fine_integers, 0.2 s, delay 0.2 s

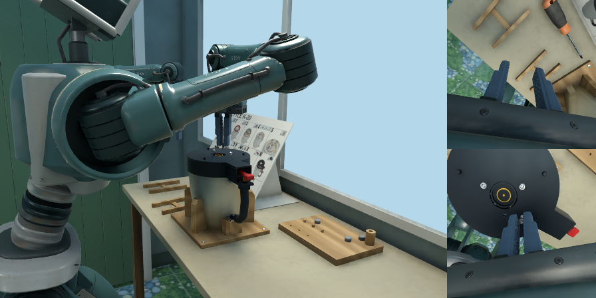R 362 -1 1026, 0 -1 -100, 71 -71 1, 8. L 347 334 986, 0 1 -100, 59 -81 -1, 34. Base. Camera -63 -829 1207, 45 87 -21, 89 -46 1
36210,-71,102563,28941,12020,22,772,34716,33431,98621,-29813,-9704,-38,3446,0,0,0

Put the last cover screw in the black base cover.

34150,1900,101331,28984,12178,35,0,34729,33426,98621,-29818,-9705,-40,3446,-18,-10,0
